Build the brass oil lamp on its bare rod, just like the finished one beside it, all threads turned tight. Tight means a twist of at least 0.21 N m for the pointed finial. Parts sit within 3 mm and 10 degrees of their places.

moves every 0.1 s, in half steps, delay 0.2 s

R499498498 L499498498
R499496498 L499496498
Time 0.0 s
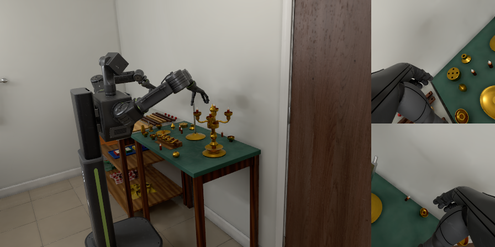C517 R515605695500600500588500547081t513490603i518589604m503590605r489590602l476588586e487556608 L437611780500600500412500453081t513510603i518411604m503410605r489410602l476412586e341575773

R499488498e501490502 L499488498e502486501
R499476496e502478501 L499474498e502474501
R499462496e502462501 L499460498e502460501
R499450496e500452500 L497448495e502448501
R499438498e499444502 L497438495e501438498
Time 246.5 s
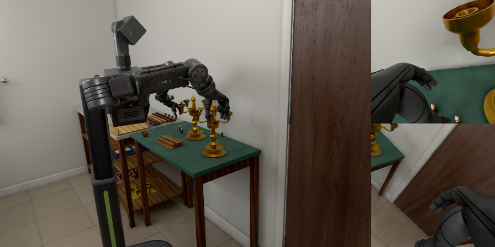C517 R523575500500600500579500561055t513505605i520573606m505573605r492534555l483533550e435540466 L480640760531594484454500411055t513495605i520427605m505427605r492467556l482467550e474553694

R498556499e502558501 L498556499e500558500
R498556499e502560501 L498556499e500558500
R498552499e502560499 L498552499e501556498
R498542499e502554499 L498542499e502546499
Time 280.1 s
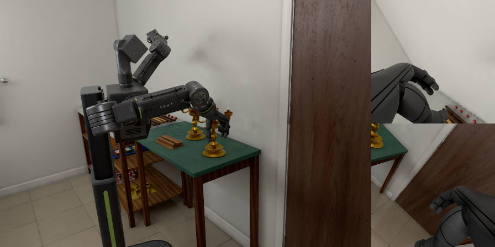C517 R523592500500600500579500561055t513505605i520573606m505573605r492534555l483533550e435559466 L458531778525589538523533408034t512484604i520437605m506437605r492466556l482467550e464520669

hold
hold
hold
hold
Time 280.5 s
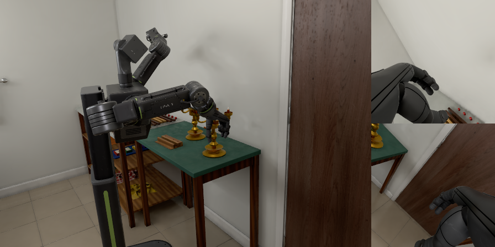C517 R523592500500600500579500561055t513505605i520573606m505573605r492534555l483533550e435559466 L457529779524589539523534409034t512484604i520437605m506437605r492466556l482467550e463520671

hold
L495502503501498498500
L487508509500494494500
L472516519501488488500e503514519
L454524533501480482500e506530537
L432528546503472474500e510546555
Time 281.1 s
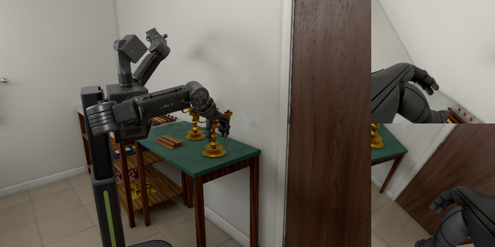C517 R523592500500600500579500561055t513505605i520573606m505573605r492534555l483533550e435559466 L457530779525588540525534409034t512484604i520437605m506437605r492466556l482467550e463520671

L414528555508466469500e510562571
L396520561516460465500e506578583
L382502559526458464500e502594590
L376478551538460467500e493608595
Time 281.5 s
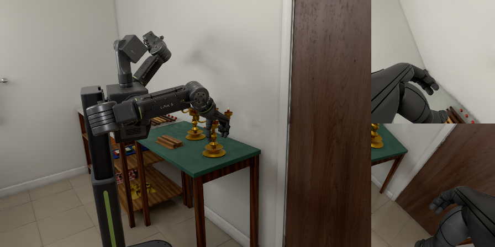C517 R523592500500600500579500561055t513505605i520573606m505573605r492534555l483533550e435559466 L447534786530584545541531414034t512484604i520437605m506437605r492466556l482467550e464527679

L383446541549466472500e480620596
L404414526560476479500e464628596
L444384508565490489500e446630591
L497368489568508500500e430630582
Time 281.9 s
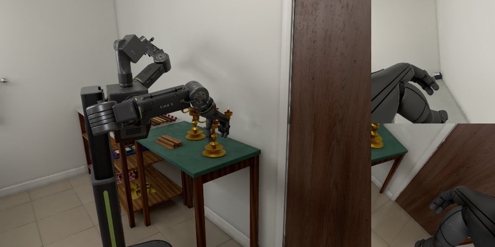C517 R523592500500600500579500561055t513505605i520573606m505573605r492534555l483533550e435559466 L428531796533568566566534432034t512484604i520437605m506437605r492466556l482467550e463543694

L561370473565528514500e414626572
L626396462555546527500e398614563
Re501506498 L682440454539560540500e388596552
L722502453520568549500e383580541
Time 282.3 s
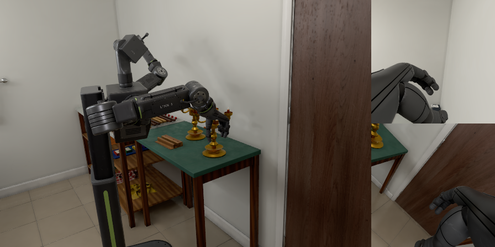C517 R523592500500600500579500561055t513505605i520573606m505573605r492534555l483533550e435559466 L424511797534539586567554449034t512484604i520437605m506437605r492466556l482467550e453563708

Re500494500 L737568453499572556500e381558534
L727632452479570561500e380542521
L695682454462564562500e388520515
L653714455451552559500e400510508
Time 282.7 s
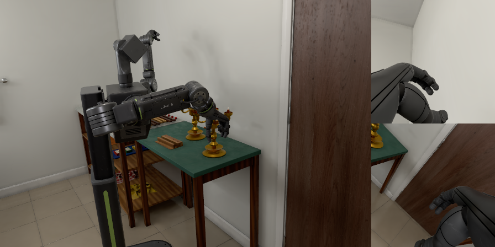C517 R523592500500600500579500561055t513505605i520573606m505573605r492534555l483533550e436560466 L457506789552537577532575442034t512484604i520437605m506437605r492466556l482467550e435577716

L607722457445540556500e410494504
L567712458445530551500e425488500
L533686461449520544500e440484498
L511650468457512536500e457484499
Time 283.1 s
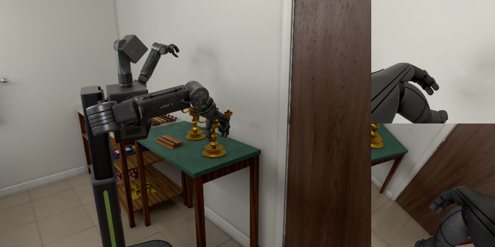C517 R523592500500600500579500561055t513505605i520573606m505573605r492534555l483533550e435559466 L487539781554570547487562422034t512484604i520437605m506437605r492466556l482467550e418580718

L499608475468506526500e469486498
L494564484479504515500
L494528490490502508500
hold
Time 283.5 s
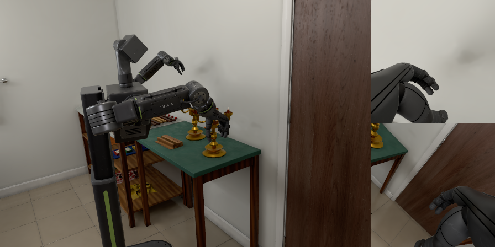C517 R523592500500600500579500561055t513505605i520573606m505573605r492534555l483533550e435559466 L491567775539589523469536412034t512484604i520437605m506437605r492466556l482467550e409578717

hold
hold
hold
L498498499
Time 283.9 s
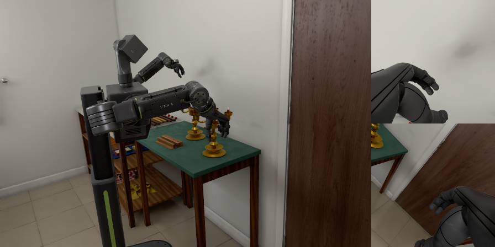C517 R523592500500600500579500561055t513505605i520573606m505573605r492534555l483533550e435559466 L490571774536592518467530411034t512484604i520437605m506437605r492466556l482467550e408577717

B500497497
B499487486
B496473468
L502492486 B494459452
B493450442
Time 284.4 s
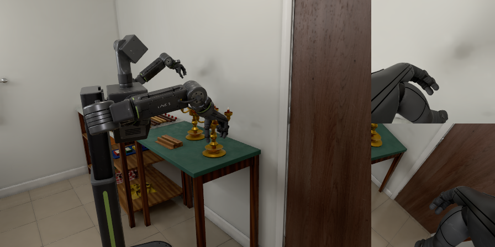C517 R521591496500600499581501559055t513505605i520573606m505573605r492534555l483533550e434559464 L496572771537592516465530411034t512484604i520437605m506437605r492466556l482467550e411577715

B492447440
B493452446
B495463458
B497479475
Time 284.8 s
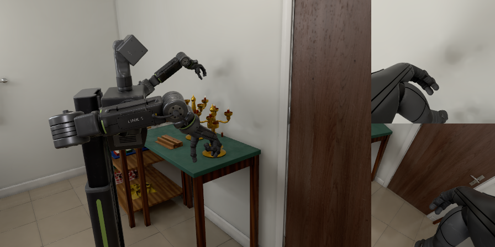C517 R508592455500600500590500544055t513505605i520573606m505573605r492534555l483533550e417559443 L529570730539592511450531419034t512484604i520437605m506437605r492466556l482467550e434577695

hold
hold
hold
hold
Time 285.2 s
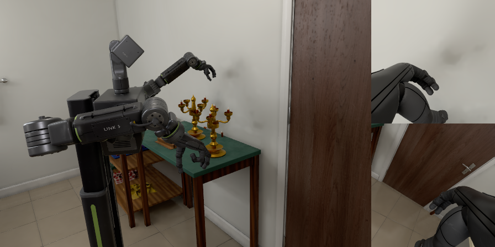C517 R500592443500600500592500538055t513505605i520573606m505573605r492534555l483533550e406559433 L538570716539591508445531422034t512484604i520437605m506437605r492466556l482467550e445577682

hold
hold
hold
hold
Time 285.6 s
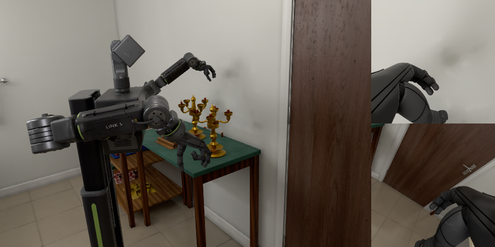C517 R500592444500600500592500539055t513505605i520573606m505573605r492534555l483533550e407559433 L538571717539592508445531422034t512484604i520437605m506437605r492466556l482467550e445577683

hold
hold
hold
hold
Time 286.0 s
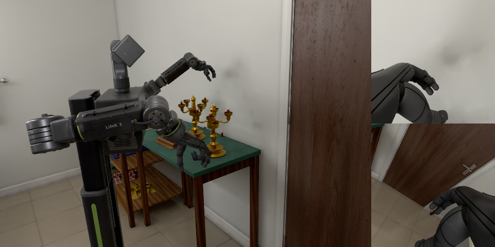C517 R500591444500600500592500539055t513505605i520573606m505573605r492534555l483533550e407559433 L538571717539592508445530422034t512484604i520437605m506437605r492466556l482467550e445577683

R498506499e500506500 L498504499e500506500
R498518499e500518500 L498516499e500518500
R498534499e500534500 L498532499e500534500
R498548499e500546500 L498548499e496546501
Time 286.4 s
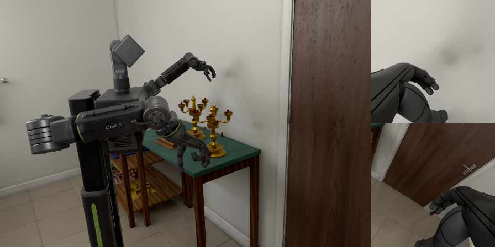C517 R500592444500600500592500539055t513505605i520573606m505573605r492534555l483533550e407559433 L538571717539592508445531422034t512484604i520437605m506437605r492466556l482467550e445577683

R498562499e498554499 L498562499e489548501
R498558499e498552499 L496558499e491546502
R498552499e500548500 L496552499e494544500
R498548499e500546500 L496548499e498546501
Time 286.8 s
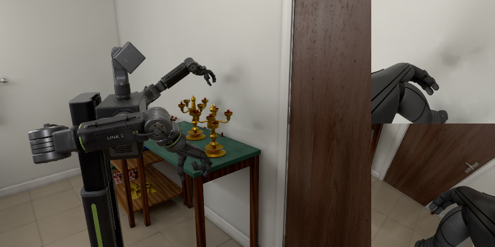C517 R500601444500600500592500539055t513505605i520573606m505573605r492534555l483533550e407566433 L538580717539592508445531422034t512484604i520437605m506437605r492466556l482467550e444584683

R498546499e500546500 L498546499e500546500
R498546499e500546500 L498544499e500546500
R498544499e500546500 L498544499e502546501
R498546499e500546500 L498546499e500546500
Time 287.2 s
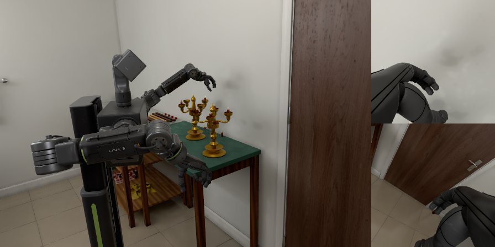C517 R500609444500600500592500539055t513505605i520573606m505573605r492534555l483533550e407574433 L538588717540591508445531422034t512484604i520437605m506437605r492466556l482467550e443591683

R498544499e500546500 L498544499e500546500
R498544499e500546500 L498544499e500546500
R498546499e500546500 L498544499e500546500
R498546499e500546500 L498542499e500546500
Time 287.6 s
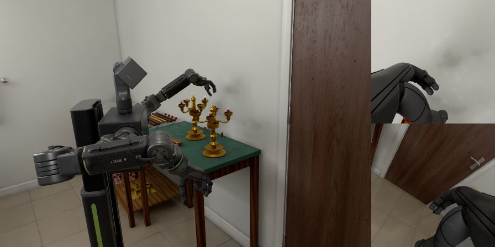C517 R500616444500600500592500539055t513505605i520573606m505573605r492534555l483533550e407581433 L538596717539592508445531422034t512484604i520437605m506437605r492466556l482467550e443599683

R498544499e500546500 L498542499e502546501
R498538499e500546500 L498538499e506550500
R498528499e502542501 L498528499e511550499
Le511534497
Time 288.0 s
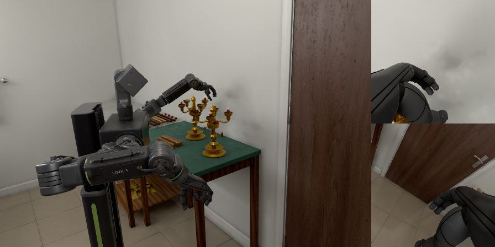C517 R500624444500600500592500539055t513505605i520573606m505573605r492534555l483533550e407589433 L538603717540591508445531422034t512484604i520437605m506437605r492466556l482467550e443606683

L499504498
hold
hold
hold
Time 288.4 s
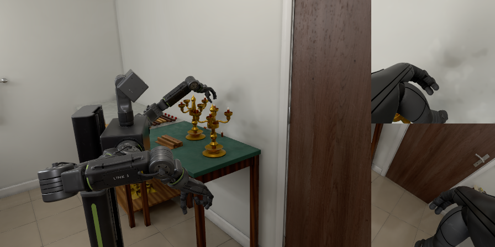C517 R500626444500600500592500539055t513505605i520573606m505573605r492534555l483533550e407594433 L539606717539592508445530422034t512484604i520437605m506437605r492466556l482467550e445613683

L478486490496496499500
L456472480490492497500
L427460465485486496500
L405458451480480497500
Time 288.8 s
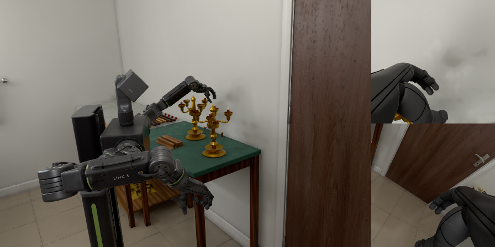C517 R501627444500600500592500539055t513505605i520573606m505573605r492534555l483533550e407594433 L537605716540591508446530421034t512484604i520437605m506437605r492466556l482467550e444612683

L392472441480472499500e365364469
L389494437478466498500e371380455
L393522438480460499500e383392443
L399546444480458499500e401420444
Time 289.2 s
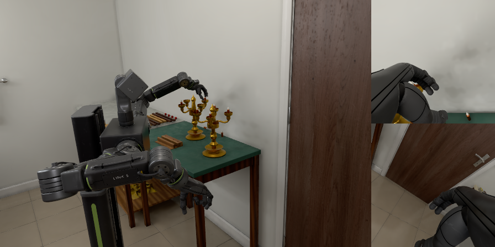C517 R500627444500600500592500539055t513505605i520573606m505573605r492534555l483533550e407594433 L523599708541591504457523413034t512484604i520437605m506437605r492466556l482467550e426595682

L408568450482458497500
L418586459482458497500e439460458
L430602468485458496500e458466466
L442616478485460496500e477476477
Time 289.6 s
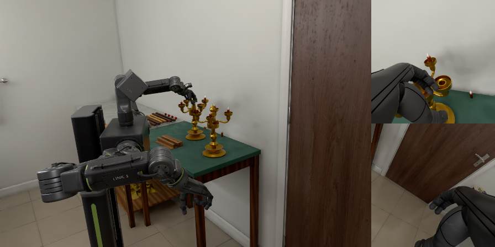C517 R500627443500600500592500539055t513505605i520573606m505573605r492534555l483533550e407594433 L507606699542591505479515403034t512484604i520437605m506437605r492466556l482467550e409580673

L456624486487464494500
L466630495488468492500
R500500500 L476632506490472491500
L486630513491476489500
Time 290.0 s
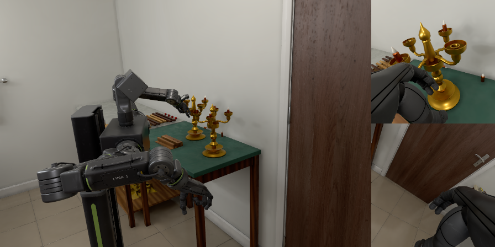C517 R500627443500600500592500539055t513505605i520573606m505573605r492534555l483533550e407594433 L498625695544589507502507400034t512484604i520437605m506437605r492466556l482467550e404576669

L504620524492480492500
L522606533494486492500
L547580542
L566554545
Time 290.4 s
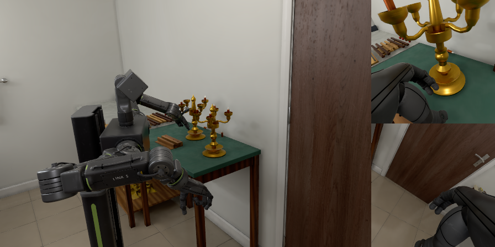C517 R500627443500600500592500539055t513505605i520573606m505573605r492534555l483533550e407594433 L496646698548587508515501401034t512484604i520437605m506437605r492466556l482467550e407582673

L574530539499498502500
L568514531
L547506519
hold
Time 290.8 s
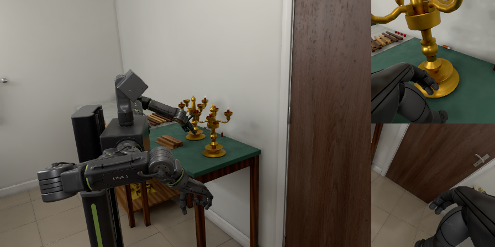C517 R500627444500600500592500539055t513505605i520573606m505573605r492534555l483533550e407594433 L506656705549587509518500402034t512484604i520437605m506437605r492466556l482467550e417591679

hold
hold
hold
L500498500
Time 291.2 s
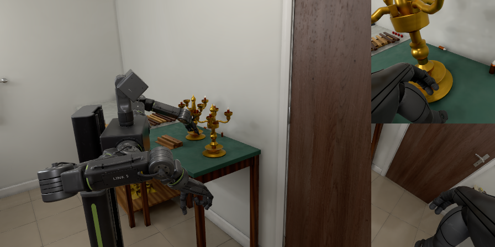C517 R500627444500600500592500539055t513505605i520573606m505573605r492534555l483533550e407594433 L511656707548587509518500402034t512484604i520437605m506437605r492466556l482467550e422595681

hold
hold
L500496500
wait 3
L523502508
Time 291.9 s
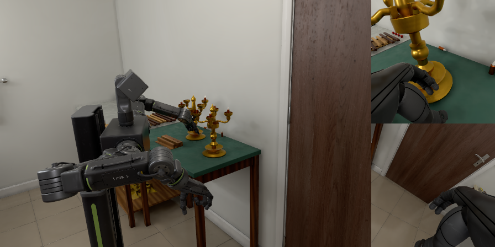C517 R500627444500600500592500539055t513505605i520573606m505573605r492534555l483533550e407594433 L511656707548587509518500402034t512484604i520437605m506437605r492466556l482467550e422595681

L545506516499500502500
L565510526499500504500
L574512533498500506500
L578514534500500506500
L577514536500500506500
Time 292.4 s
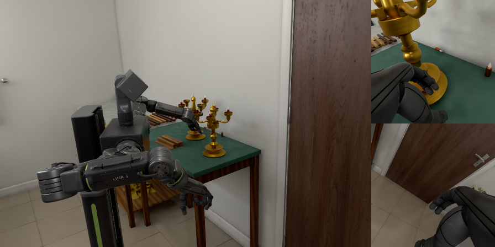C517 R500627443500600500592500539055t513505605i520573606m505573605r492534555l483533550e407594433 L517657709548588509518500402034t512484604i520437605m506437605r492466556l482467550e427600682

L575514535500500506500
L571512536500500508500
L565510536499500510500
L558508537499500510500
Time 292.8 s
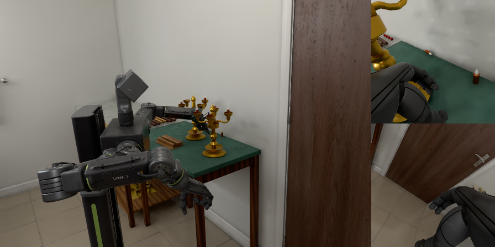C517 R500627444500600500592500539055t513505605i520573606m505573605r492534555l483533550e407594433 L530659715544590508518500402034t512484604i520437605m506437605r492466556l482467550e439612683

L555506536499500512500
L553502535499500512500
L548500530499500512500
L543498524499500510500
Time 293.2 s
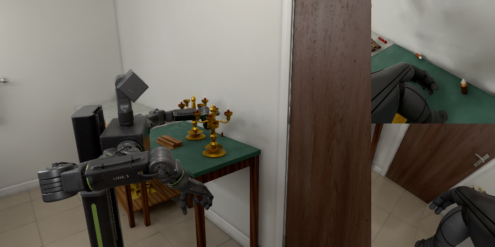C517 R500627444500600500592500539055t513505605i520573606m505573605r492534555l483533550e407594433 L540661721538592506518499402034t512484604i520437605m506437605r492466556l482467550e452621681

L540496519501500511500
L539496517502500509500
L528496512500500506500
hold
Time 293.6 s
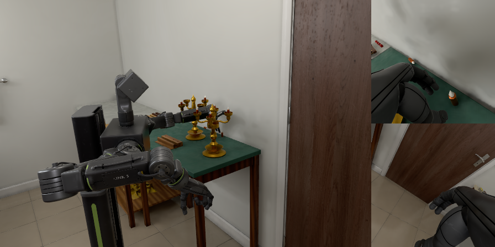C517 R500627444500600500592500539055t513505605i520573606m505573605r492534555l483533550e407594433 L547661726532595505518499402034t512484604i520437605m506437605r492466556l482467550e465624675

hold
hold
hold
hold
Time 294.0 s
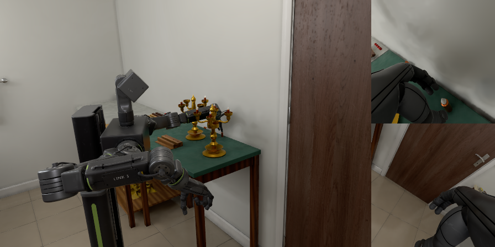C517 R500627444500600500592500539055t513505605i520573606m505573605r492534555l483533550e407594433 L551661727529596505518500402034t512484604i520437605m506437605r492466556l482467550e472624672

L498498499
hold
L496498499
hold
L496498499
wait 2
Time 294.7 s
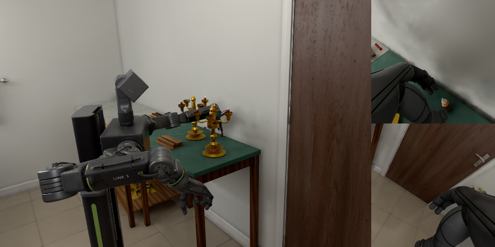C517 R500627444500600500592500539055t513505605i520573606m505573605r492534555l483533550e407594433 L551661727529596505518500402034t512484604i520437605m506437605r492466556l482467550e472624672

L500510500t500497500i500503500m500503500
L504522501t500495500i500505500m500505500
L508530502i500505500
L508532502t500496500i500505500m500505500
L508528502t500496500i500505500m500505500
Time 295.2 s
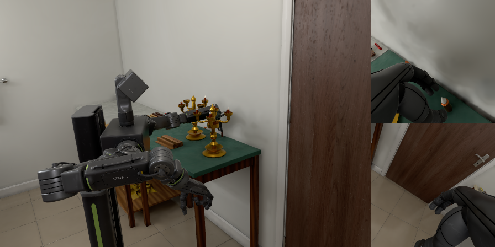C517 R500627444500600500592500539055t513505605i520573606m505573605r492534555l483533550e407594433 L551662727529596505518500402030t512482604i520440605m506440605r492466556l482467550e472625672

L504520501t500496500i500506500m500505500
L502510499t500496500i500506500m500505500
L501504498t500496500i500506500m500505500
Lt500496500i500506500m500505500
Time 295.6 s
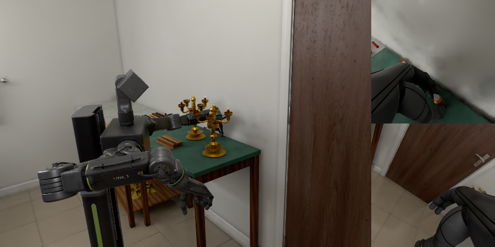C517 R500627444500600500592500539055t513505605i520573606m505573605r492534555l483533550e407594433 L553667728529596505518500402019t512477604i520446606m506446605r492466556l482467550e474626670

Lt500496500i500506500m500505500
Lt500499500i500504500m500505500
Lm499501500
Lt501493498i499504498m499502498r500500499l500500499
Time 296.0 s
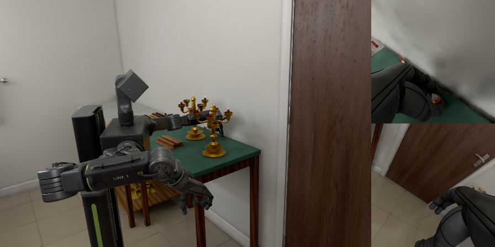C517 R500627444500600500592500539055t513505605i520573606m505573605r492534555l483533550e407594433 L553668728529596505518500402010t512474605i520452606m506451605r492466556l482467550e475627670

Lt501488497i498505498m499503498r500500497l500500498
Ll501500498
Li499506498l501500498
Lm500504498r500500498l501499498
